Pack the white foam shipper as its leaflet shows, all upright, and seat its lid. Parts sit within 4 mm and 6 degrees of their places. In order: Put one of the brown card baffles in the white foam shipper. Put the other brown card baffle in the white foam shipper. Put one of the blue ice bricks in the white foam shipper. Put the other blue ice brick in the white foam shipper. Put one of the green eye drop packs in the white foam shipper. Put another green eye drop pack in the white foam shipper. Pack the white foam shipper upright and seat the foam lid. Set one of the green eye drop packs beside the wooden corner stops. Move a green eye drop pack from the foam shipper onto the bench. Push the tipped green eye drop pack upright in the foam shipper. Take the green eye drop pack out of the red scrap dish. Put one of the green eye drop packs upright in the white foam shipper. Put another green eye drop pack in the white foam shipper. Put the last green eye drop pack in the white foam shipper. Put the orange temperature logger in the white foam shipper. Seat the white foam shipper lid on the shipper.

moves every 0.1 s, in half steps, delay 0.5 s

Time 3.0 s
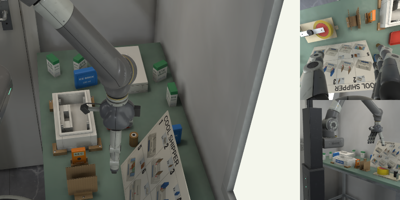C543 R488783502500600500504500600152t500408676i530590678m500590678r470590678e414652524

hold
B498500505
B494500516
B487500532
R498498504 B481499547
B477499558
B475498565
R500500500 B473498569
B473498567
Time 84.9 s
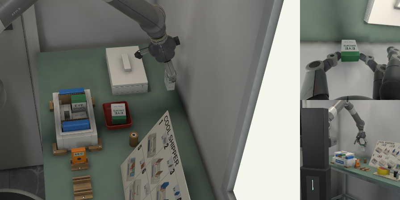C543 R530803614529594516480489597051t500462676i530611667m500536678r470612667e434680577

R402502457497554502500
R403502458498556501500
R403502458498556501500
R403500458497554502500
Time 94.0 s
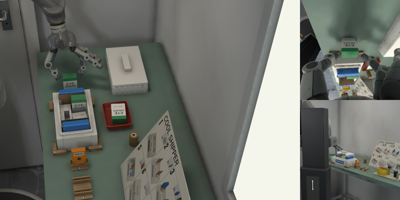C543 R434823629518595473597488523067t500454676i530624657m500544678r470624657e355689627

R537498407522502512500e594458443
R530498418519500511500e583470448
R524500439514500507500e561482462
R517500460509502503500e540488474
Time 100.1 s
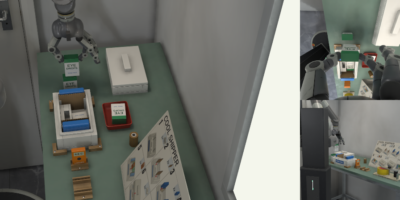C543 R438798623502600500599498517049t500463675i530594676m500534678r470595676e366662602

R499588506
R502574499
R501548497
R501526497
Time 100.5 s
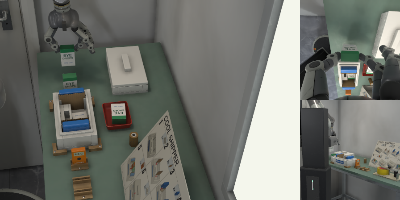C543 R432803640502600500599498517049t500463675i530594676m500534678r470595676e361669610

hold
hold
hold
hold
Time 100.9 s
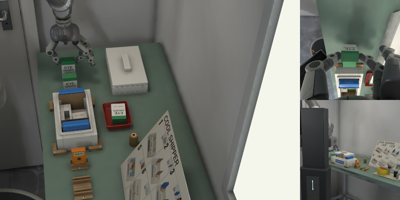C543 R431821642502600500599498517049t500463675i530594676m500534678r470595676e365679620

R500506500
R500514500
R500520500501502497500
R499520498
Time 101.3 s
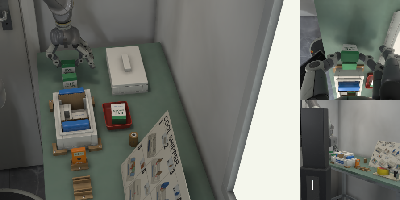C543 R431823642502600500599498517049t500463675i530594676m500534678r470595676e367680621

R499516498
R500512500
R500508500
hold
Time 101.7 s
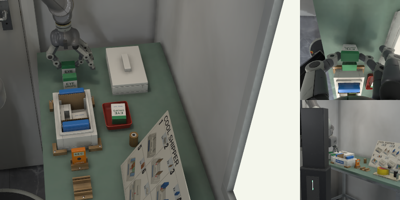C543 R432825642503600500599497517049t500463675i530594676m500534678r470595676e367681622

hold
hold
Rt500504500m500494499
R500498500t500499500m500499500
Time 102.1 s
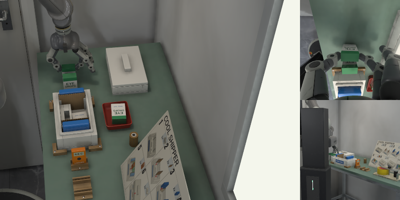C543 R431828642503600501599497516049t500463675i530594676m500534678r470595676e368683623

R500496500t500499500m500502500
R500494500t500498500m500503500
R500486500t500497500m500504500
R500476500t500492500i500509496m500508500r500508496e486490493
R501456494t500493500i500519490r500517491
R506442487i500518490r500517490
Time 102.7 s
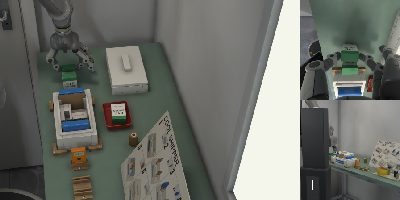C543 R431828642504600501599496516050t500462676i530594676m500535678r470595676e368683623

R516446466i500516490r500516489
R528462441499498498500i500512491r500514490
R536480424499498496500i500510492
R540494412499498496500r500506495e536476474
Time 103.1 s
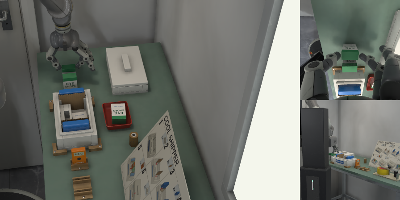C543 R431825642504600501599496516059t500458676i530596675m500540678r470596675e367682622

R541500409499498496500i500504497r500502498e543480474
R542500410499500496500r500502498e548478471
R542498410501500494500r500504496e551478469
R542500408501498494500e554480465
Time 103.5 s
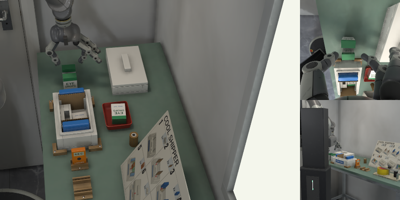C543 R435814634504600501598495517068t500454676i530618663m500544678r470618662e366673615

R542500408499498496500
R541500409499500496500r500503497
R541500409501500494500
R540500412501498494500r500503497
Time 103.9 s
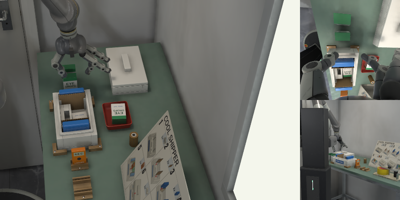C543 R444814615508600501598492518068t500454676i530625657m500545678r470621660e376668608

R536502416499498496500
R530506430499500496500e545498466
R521512455r500503497e537504480
R511514476e527508490
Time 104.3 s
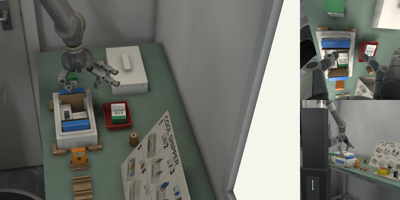C543 R453813595511599502598488519068t500453676i530625657m500545678r470622660e389664599

R503510491e512506497
Rr500503497e503502501
hold
Rr500503497
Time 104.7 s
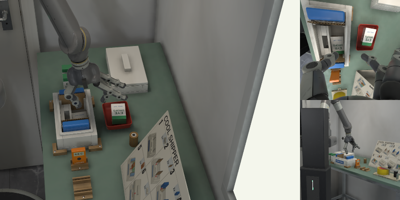C543 R461814577515599503597485520068t500453676i530625657m500545678r470621661e401661589

R501502502r500503497
R500510500r500506494
R500520500
R503536501
